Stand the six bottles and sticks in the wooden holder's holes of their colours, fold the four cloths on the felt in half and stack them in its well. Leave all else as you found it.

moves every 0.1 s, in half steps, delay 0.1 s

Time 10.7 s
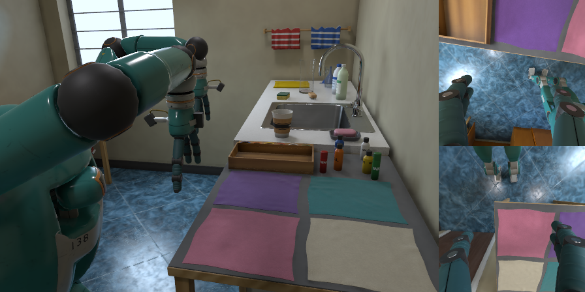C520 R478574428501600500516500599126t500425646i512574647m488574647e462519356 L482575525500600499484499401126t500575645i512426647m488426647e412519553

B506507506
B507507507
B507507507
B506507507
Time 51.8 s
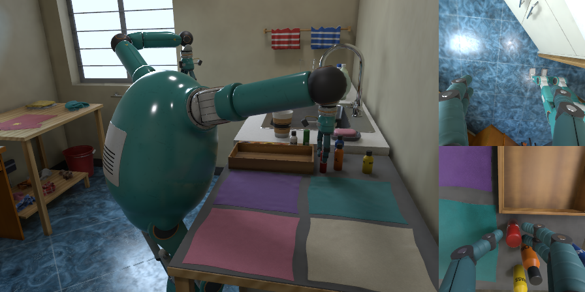C520 R587610526500600500517500598028t500477646i512523646m488522647e562536458 L461575681501600500553500415126t500575645i512426647m488426647e390519656

Rt500506500i500495500m500495500
Rt500506500i500495500m500495500
Rt500506500i500495500m500494500
Rt500500499i500495500m500499499
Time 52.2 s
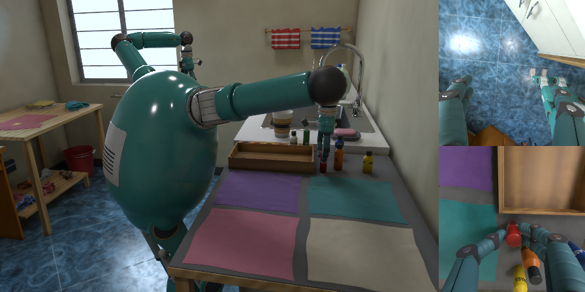C520 R587610526500600500517500598017t500483646i512517647m488518647e562536458 L461575681501600500553500415126t500575645i512426647m488426647e390519656

Rt500504498i500499499m500497498
Rt500509496i500496498m500494497
Rt500513496i500495498m500492498
Rt500509497m500493498
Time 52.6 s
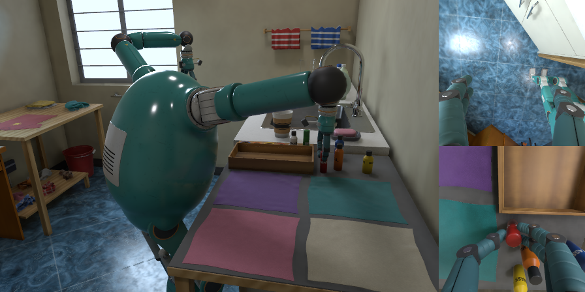C520 R587610526500600500517500598015t500484646i512517646m488517646e562536458 L461575681501600500553500415126t500575645i512426647m488426647e391519656

hold
Rm500492498
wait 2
R500486500
R500470500
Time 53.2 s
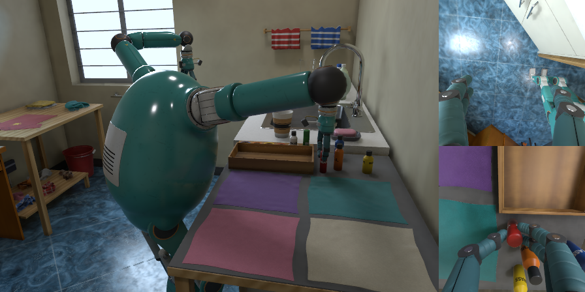C520 R587609526500600500517500598015t500485646i512517647m488518647e562536457 L461575681501600500553500415126t500575645i512426647m488426647e391519656

R500460500
R500456500
R500458500
R499462503
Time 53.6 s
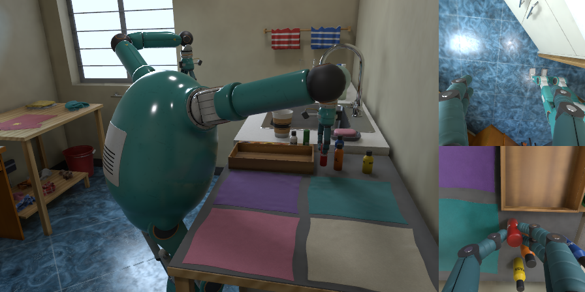C520 R587601526500600500517500598015t500485646i512517647m488518647e561534457 L461575681501600500553500415126t500575645i512426647m488426647e390519656

R491468511
R482474521e503484516
R464478538498502501500
R452480552498504501500
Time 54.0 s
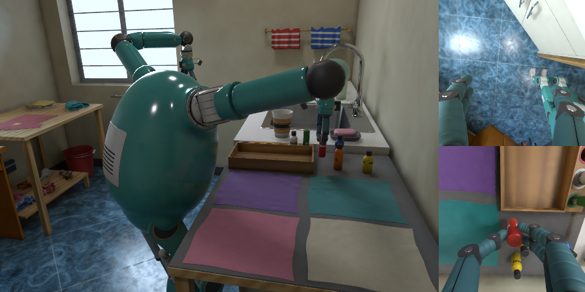C520 R584594529500600500518500598015t500485646i512517647m488518647e562531460 L461575681501600500553500415126t500575645i512426647m488426647e390519656

R449486560500504500500
R449492562500504500500
R451498561
R455500560500502500500
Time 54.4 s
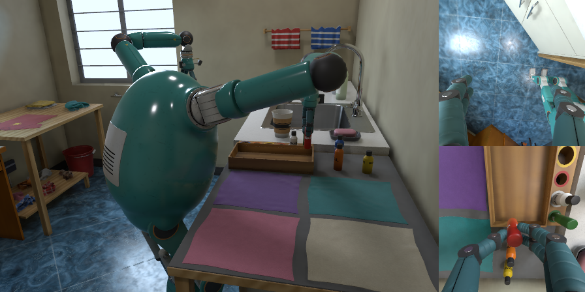C520 R573591543500600499521500598015t500485646i512517647m488518647e567529471 L461575681501600500553500415126t500575645i512426647m488426647e391519656

R457500559500504500500
R459500560501504502500e514488561
R464500561503504501500
R470500559
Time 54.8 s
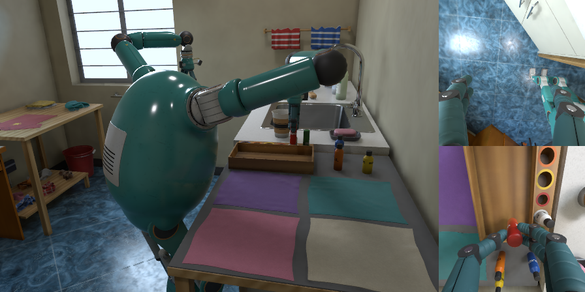C520 R564591556500600500523500597015t500485646i512517647m488518647e570527484 L461575681501600500553500415126t500575645i512426647m488426647e390519656

R477502557500504500500
R484502558
R492506558
R497512554
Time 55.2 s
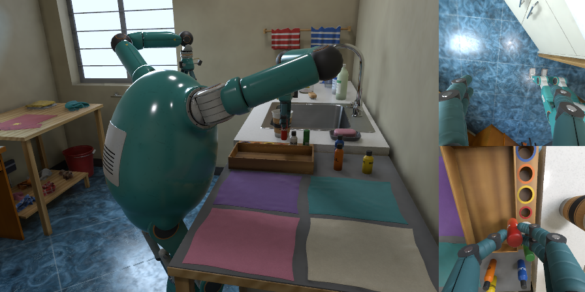C520 R559592569500600500525500597015t500485646i512517647m488518647e572528498 L461575681501600500553500415126t500575645i512426647m488426647e390519656

R500518538
R500522517
R499526504e502506506
R500528500e501504504
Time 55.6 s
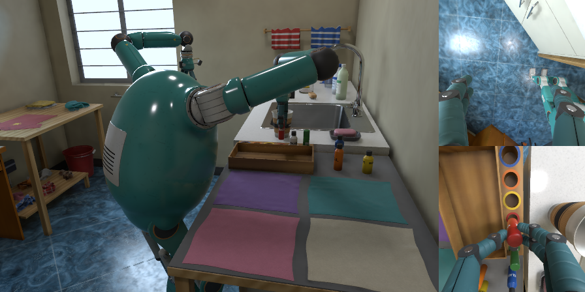C520 R559596576500600500525500597015t500485646i512517647m488518647e573530504 L461575681501600500553500415126t500575645i512426647m488426647e390519656

R500516500e502504499
R500506500
hold
hold
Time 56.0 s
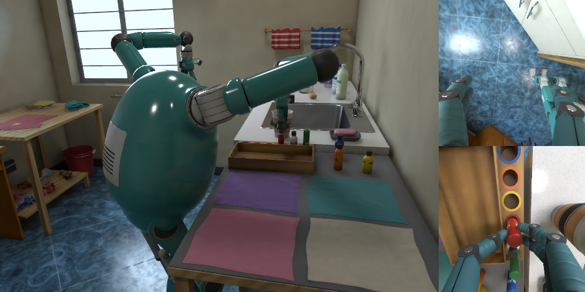C520 R559599576500600500525500597015t500485646i512517647m488518647e573531504 L461575681501600500553500415126t500575645i512426647m488426647e390519656

hold
R498504501
R498508501
R500510500
R500512500
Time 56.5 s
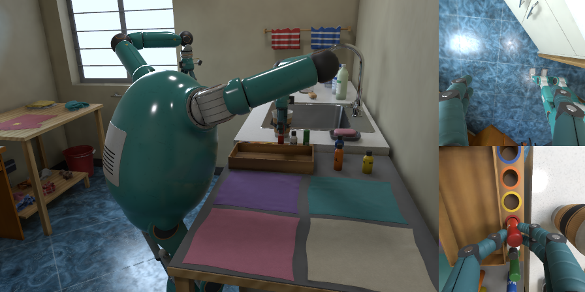C520 R559601576500600500525500597015t500485646i512517647m488518647e573531504 L461575681501600500553500415126t500575645i512426647m488426647e390519656

R500514500
R500518500
R500520500
R500518500
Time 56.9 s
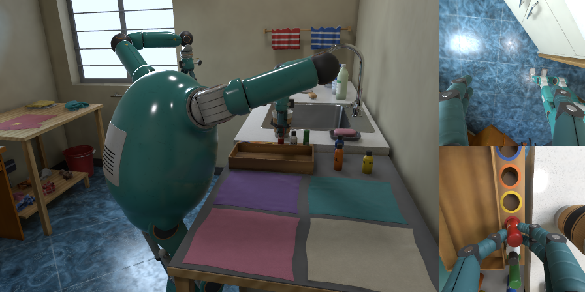C520 R559604576500600500525500597015t500485646i512517647m488518647e574533505 L461575681501600500553500415126t500575645i512426647m488426647e390519656

R500516500
R500514500
R500510500t500507498i500493498m500492497
hold
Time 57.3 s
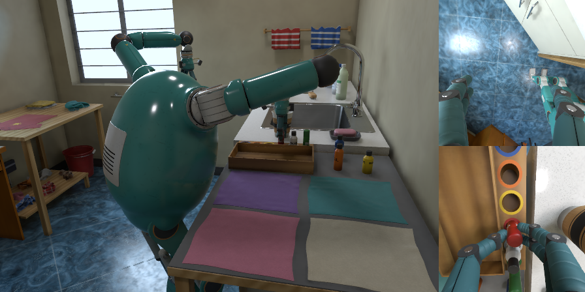C520 R559607576500600500525500597015t500485646i512517647m488518647e574535505 L461575681501600500553500415126t500575645i512426647m488426647e390519656

R500502500
hold
hold
Rt500506497i500496498m500495498
Rt500502499i500499499m500498499
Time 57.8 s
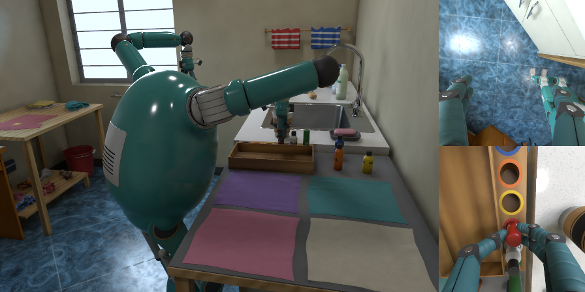C520 R559608576500600500525500597015t500484646i512516646m488517647e574535505 L461575681501600500553500415126t500575645i512426647m488426647e390519656

Rt500499500i500501500m500501500
Rt500498500i500502500m500502500
Rt500497500i500503500m500503500
Rt500496500i500504500m500504500
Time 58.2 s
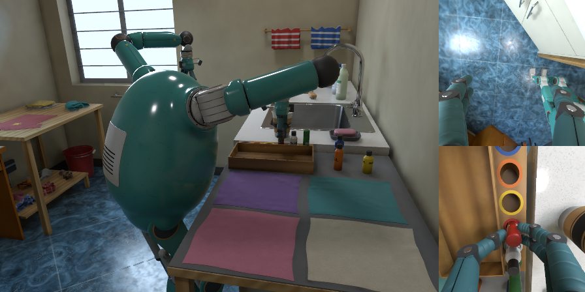C520 R559608576500600500525500597019t500482646i512518646m488519647e574535505 L461575681501600500553500415126t500575645i512426647m488426647e390519656

Rt500491500i500508500m500508500
Ri500506500m500505500
Rt500495499
Rt500499499
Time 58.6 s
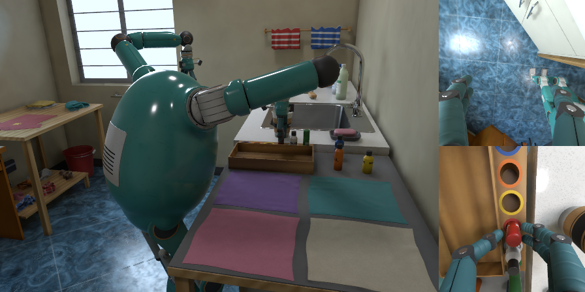C520 R559608576500600500525500597033t500474646i512524646m488525647e574535505 L461575681501600500553500415126t500575645i512426647m488426647e390519656

R500498500
R500486500
R500470500
R500458500
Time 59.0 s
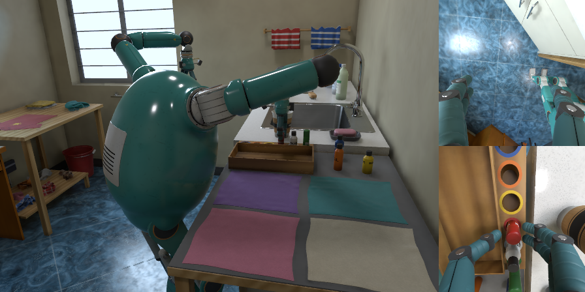C520 R559604576500600500525500597034t500474645i512525646m488525647e574534505 L461575681501600500553500415126t500575645i512426647m488426647e390519656

R500452500
R500456500
R500466500e493478498
R500480500
